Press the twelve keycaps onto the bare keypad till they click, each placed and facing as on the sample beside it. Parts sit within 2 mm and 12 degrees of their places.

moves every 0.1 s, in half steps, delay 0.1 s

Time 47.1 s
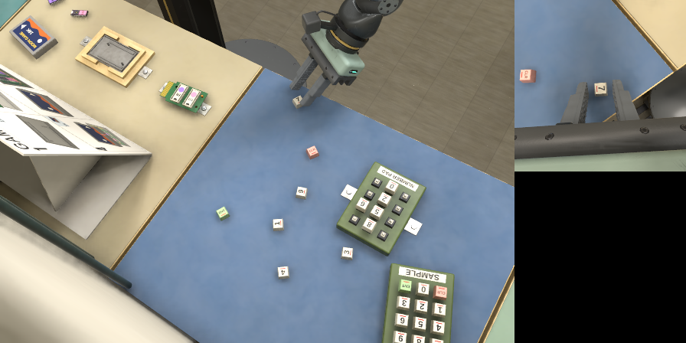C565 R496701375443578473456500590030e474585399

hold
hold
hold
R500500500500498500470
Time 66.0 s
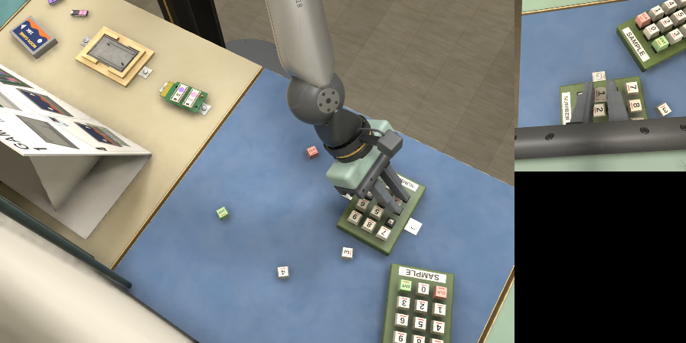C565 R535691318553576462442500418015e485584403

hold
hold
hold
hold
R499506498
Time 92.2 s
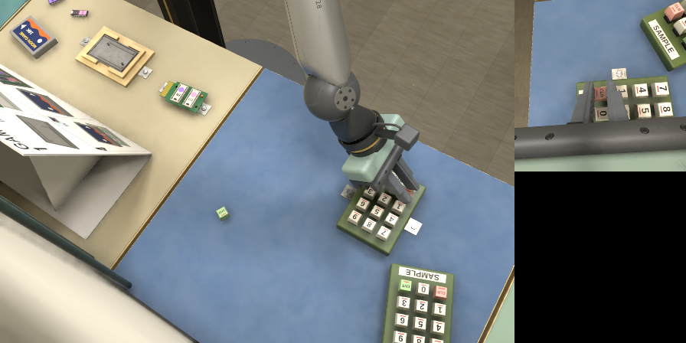C565 R540696323553577465445500416014e489585404

hold
R496498495
R495496497
R491496498498500501493
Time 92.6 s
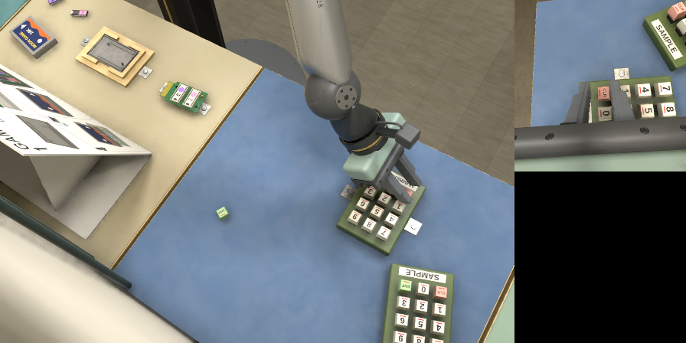C565 R540696324553577466446500416024e490585404

R486492502
R481490506
R479482513500502500500
R477474513501504502500
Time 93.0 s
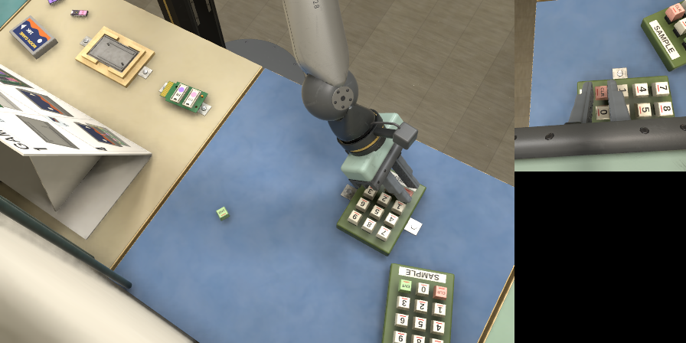C565 R539695324554577465446500416017e488584404

R476470509501510502500
R477486501501518502500
R463492496500532500500
R446496495500544500500
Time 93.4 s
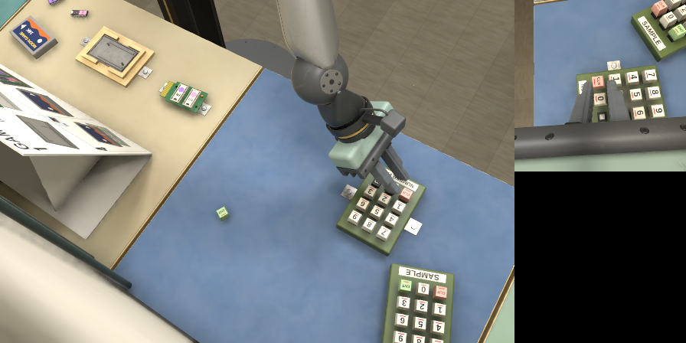C565 R534690325551577461440500420017e487579408

R436500496500552500500
R430502498500558500500
R430502498501560502500
R432500495500558500500
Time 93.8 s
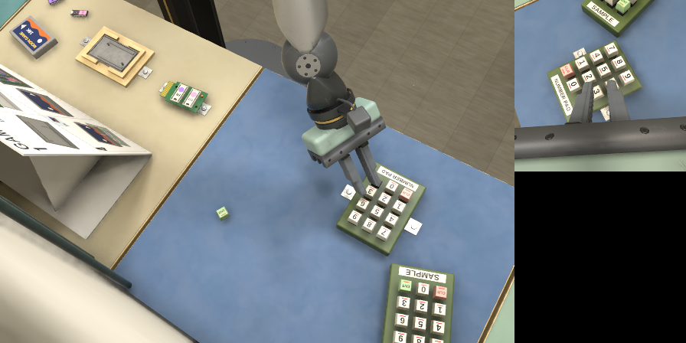C565 R521690325533577445414500448017e489575413

R430498496500558500500
R430498496500560500500
R430500498498560501500
R430500498499560502500
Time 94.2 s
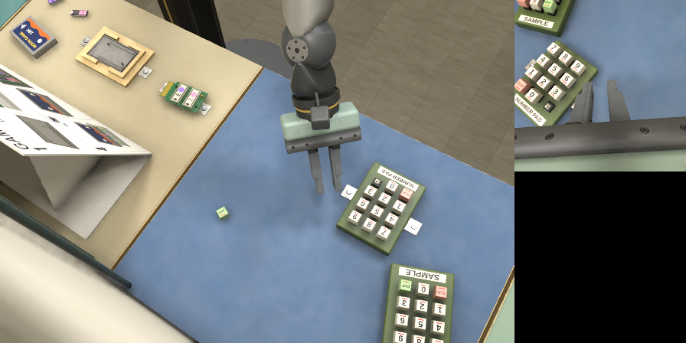C565 R505690324507577437400501490017e502576420

R430500498501558502500
R430500498500558500500
R430500498498560501500
R433500499499560502500
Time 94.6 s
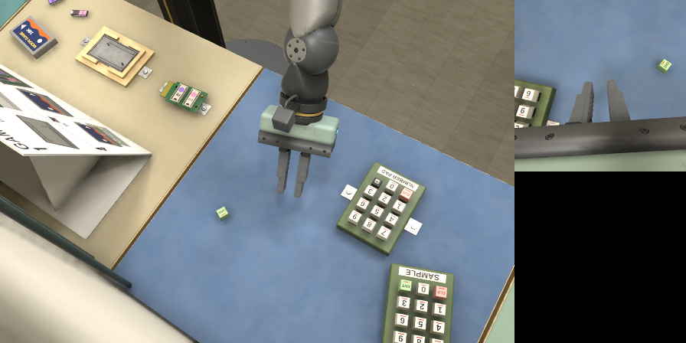C565 R490690324479577440406500534017e511581423

R431502500501558502500
R431504500500558500500
R437512500500552500500
R448524501500544500500
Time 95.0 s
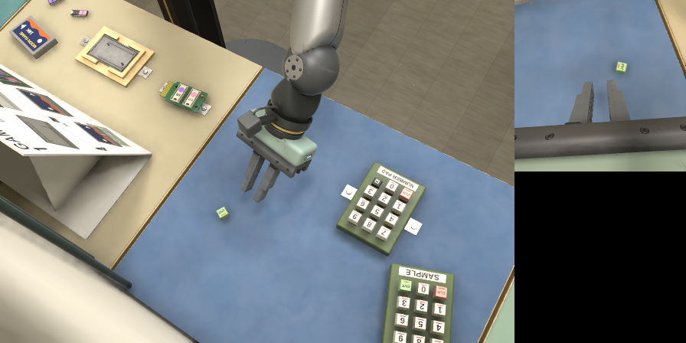C565 R475690324454577456430500572017e514588419

R463528501500532500500
R479526500501518502500
R492518500501508502500
R496508501
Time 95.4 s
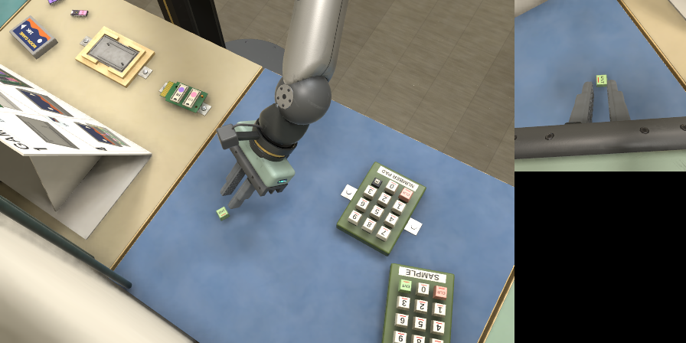C565 R466696324445577468450500587017e515595413

R498502501
hold
hold
R492508494500500500513
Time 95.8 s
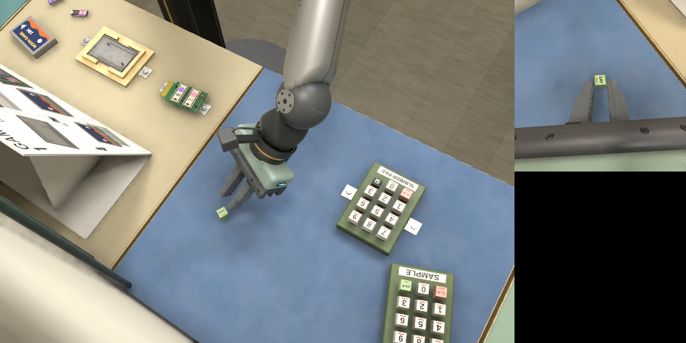C565 R466697324444577469451500587017e515596412

R482516489
R478522488
R480524489
R487520491
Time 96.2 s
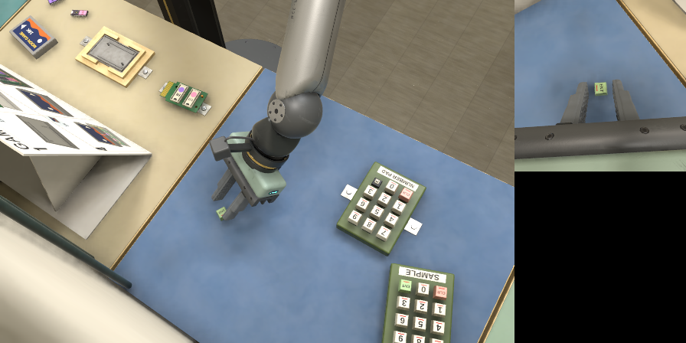C565 R462700322444577469451499587030e513599409

R492514494e502514493
hold
hold
hold
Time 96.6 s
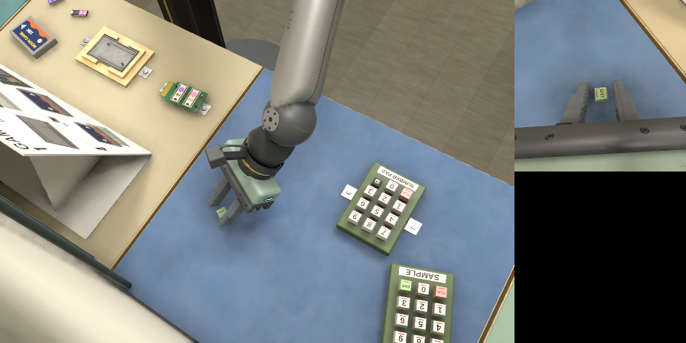C565 R461703321444577469451499587030e513602407

R500500500500500500470
hold
hold
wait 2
R500490500
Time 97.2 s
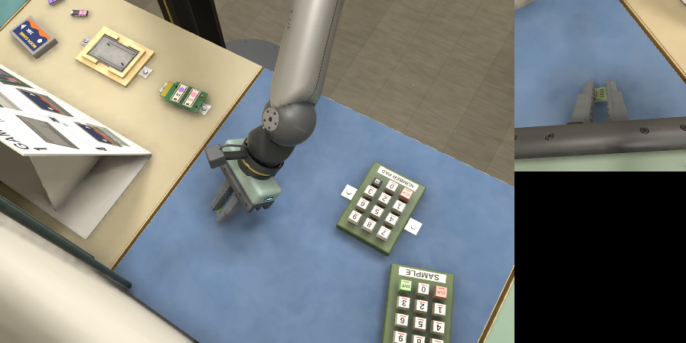C565 R461703321444577469451500587014e513602407

R502478499500498500500
R506462500500494500500
R513454502500488500500
R530452503500476500500
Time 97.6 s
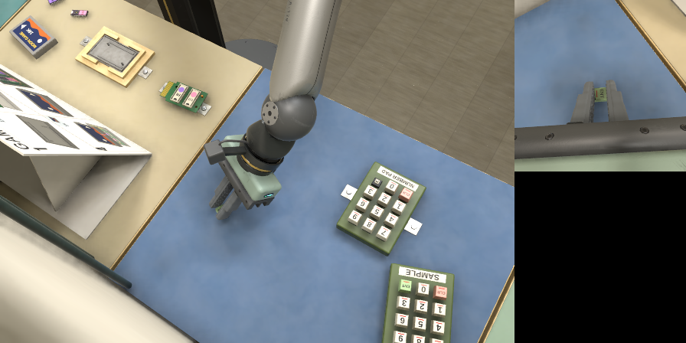C565 R461698321445577468450500586014e512598409

R545456503500462500500
R554472505500452500500
R561486507500448500500
R564496506500446500500
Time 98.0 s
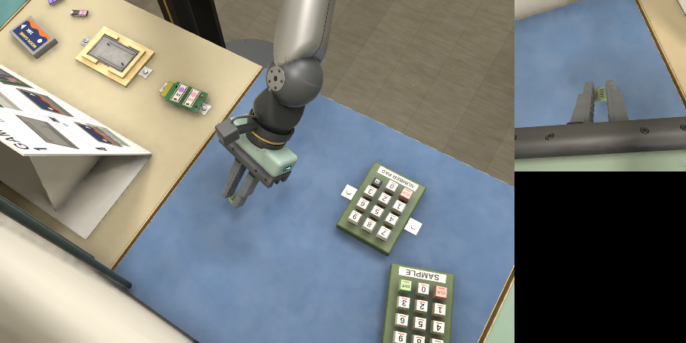C565 R470689322455577455429500570014e511587417

R564498506499446498500
R562500506499446498500
R565500508500444500500
R565502508500444500500
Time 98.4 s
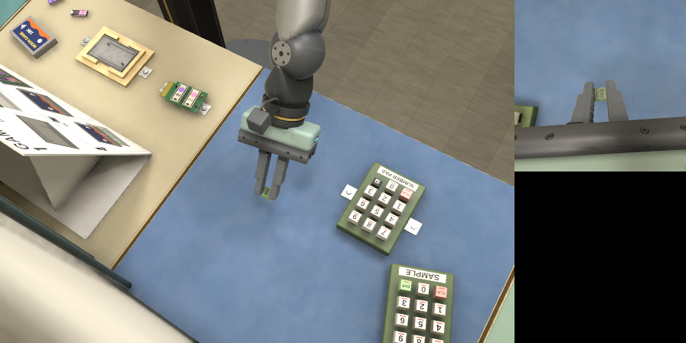C565 R484689323477577440407500536014e509580422

R563500508500446500500
R565500508502446499500
R565500508502444499500e440476481
R563500508499444498500e437482477
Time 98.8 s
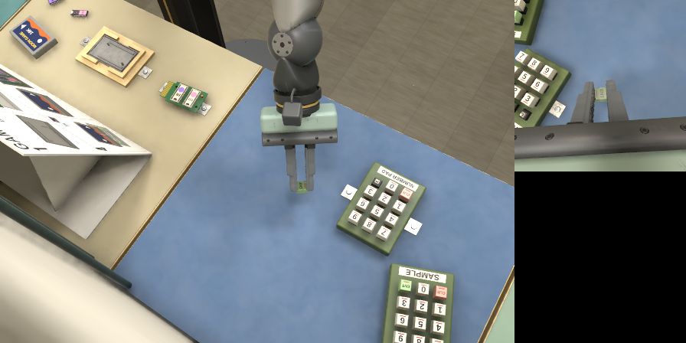C565 R498689325503577436400499494014e502575422

R564500510499444498500e438488475
R564500510500444500500
R564500510502446499500
R564500510501446498500
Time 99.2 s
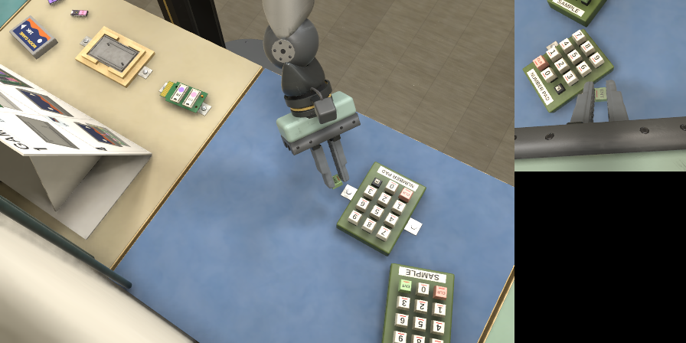C565 R513689327529577443412499453014e490573416

R561500509499448498500
R553506509500454500500
R542510508500462500500
R525512505502476499500
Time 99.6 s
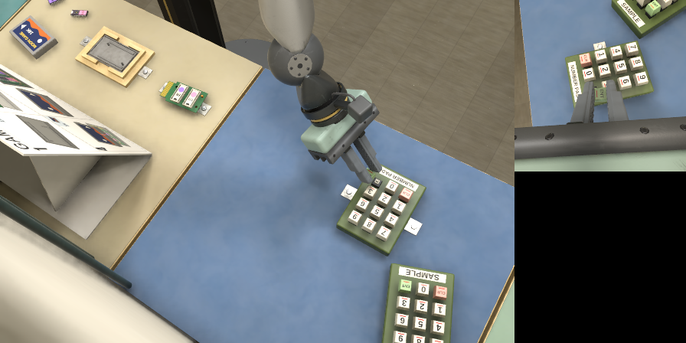C565 R526689329549577458436499424014e483575411

R511512503502488499500
R504506501
hold
hold
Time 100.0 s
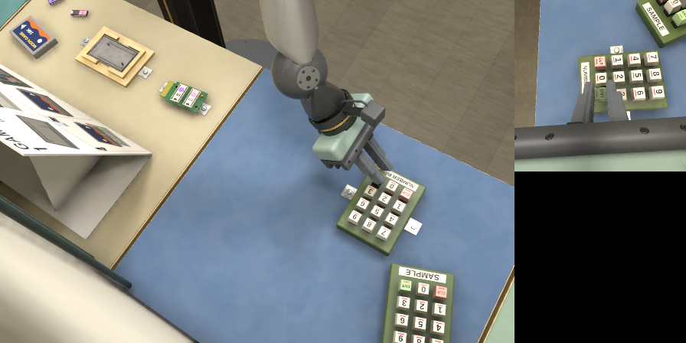C565 R529691330554577465445500416014e484578408

R499508498
R499514498
R499516498500502500500
R498514501
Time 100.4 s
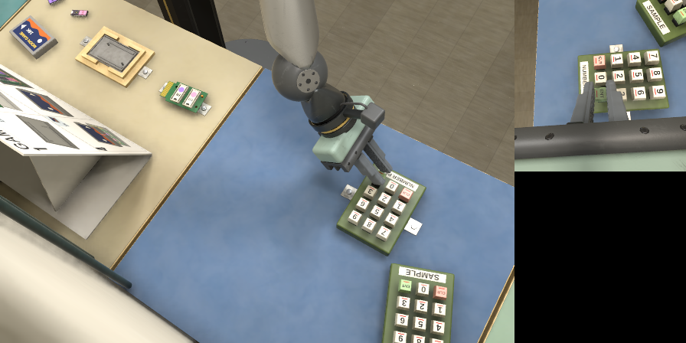C565 R529693330554577465445500416014e484579407

R498516501
R500516500
R500520500
R500526500501500502500
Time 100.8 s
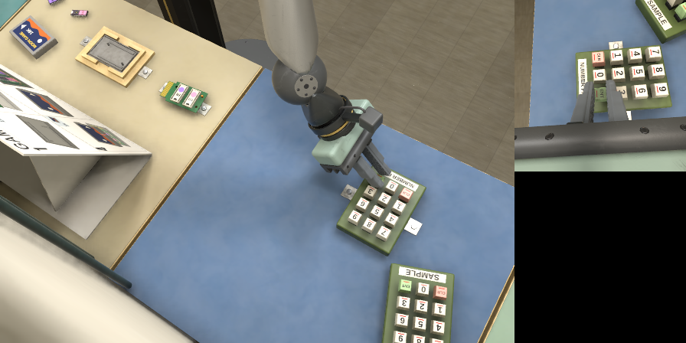C565 R529695330554577464445500417014e484580406

R500528500
R500524500
R500514500
R500502500
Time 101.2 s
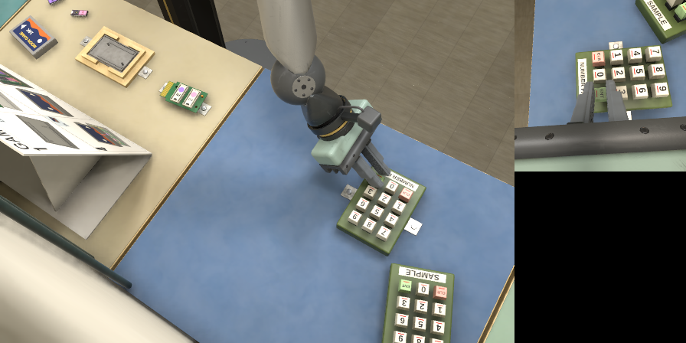C565 R529695330554576464445500417014e484580406

R500498500
hold
hold
R500498500500500500510
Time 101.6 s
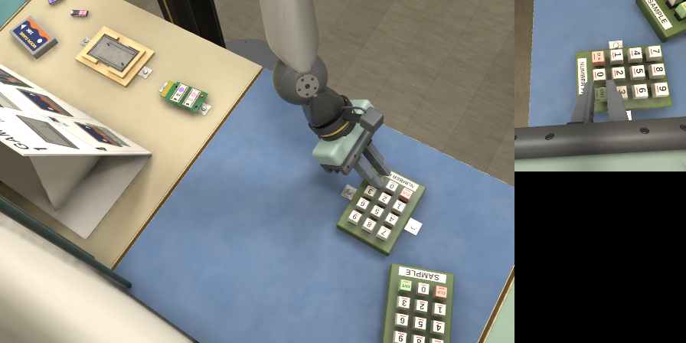C565 R529695330553577465445500417014e484580406

hold
hold
hold
hold
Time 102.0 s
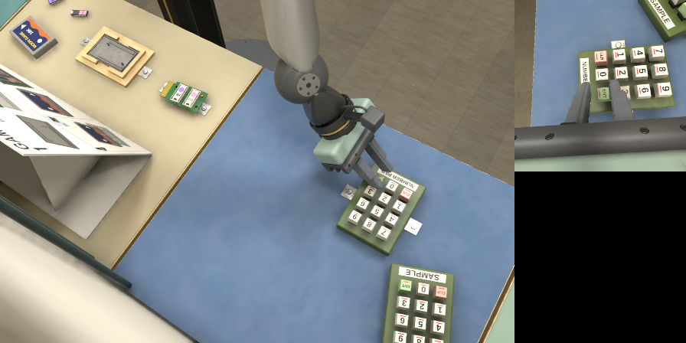C565 R530695331553577465445501417023e485580406

R496498495498500501493
hold
hold
hold
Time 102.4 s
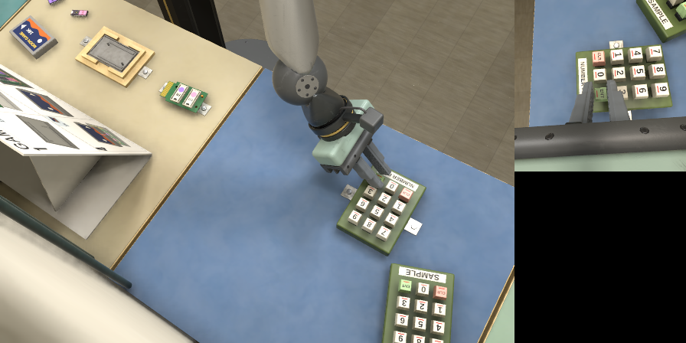C565 R529695330553577465445500417016e484580406

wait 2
R496498501
R491496505
R486492508
R483488512
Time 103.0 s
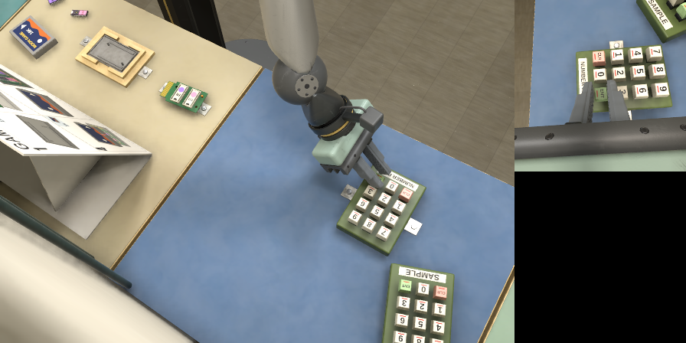C565 R529695330553577465445500416017e484580406

R479476513
R484470509
R493484504
hold
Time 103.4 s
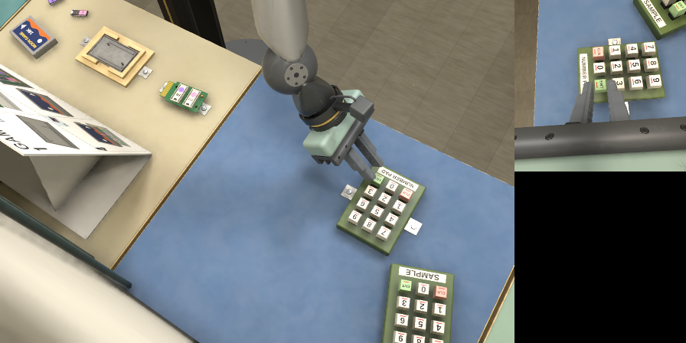C565 R526691332553577465445500417016e482576409

hold
R500500500
R498498501500500500540
R495484504500500500540
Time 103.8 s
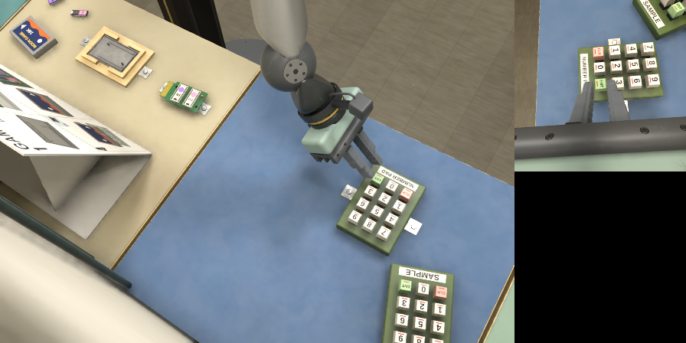C565 R525690332553577465445500417016e482575410

R490468507500500500540
R484452511500500500540
R481444512500500500536
R481440514
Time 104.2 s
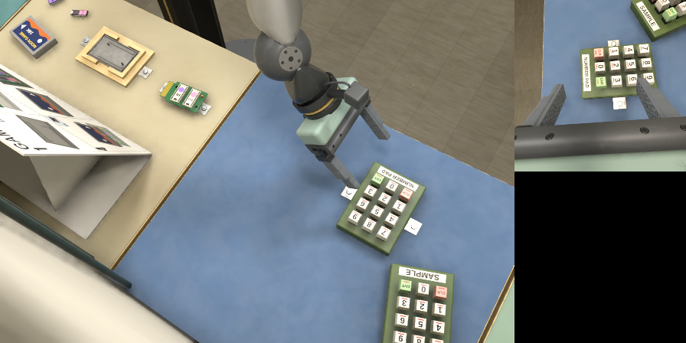C565 R523684334553577465445500417097e481571414

R483444513
R486456508
R490472507
R497486503
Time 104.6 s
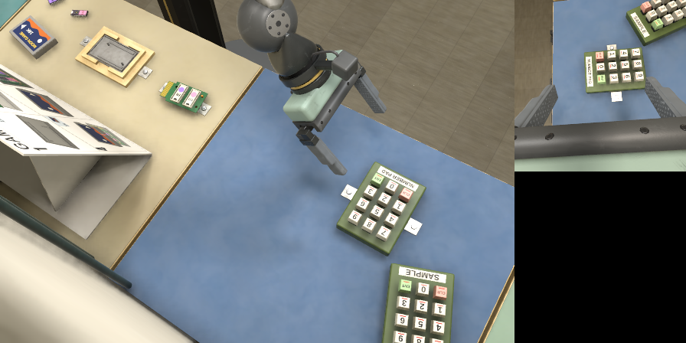C565 R519672336553577464445500417110e478564422

hold
hold
hold
hold
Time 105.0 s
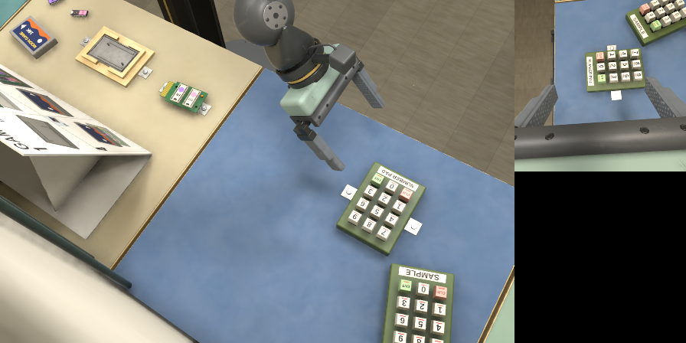C565 R519670337553577465445500417110e478563423

hold
hold
hold
hold
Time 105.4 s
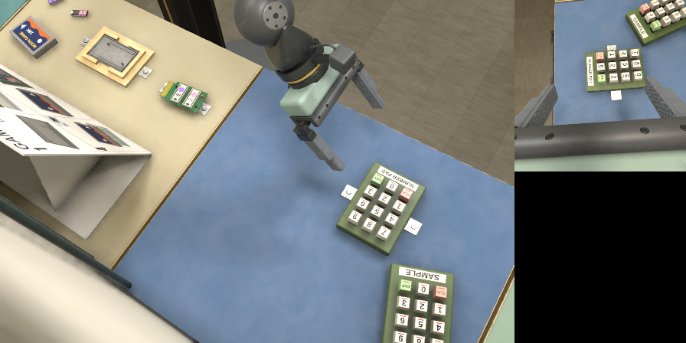C565 R519670337553577465445500417110e478563423

hold
hold
hold
hold
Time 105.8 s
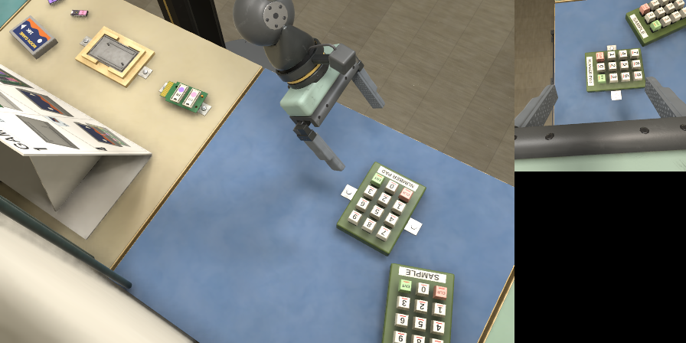C565 R519670337553577465445500417110e478563423

done
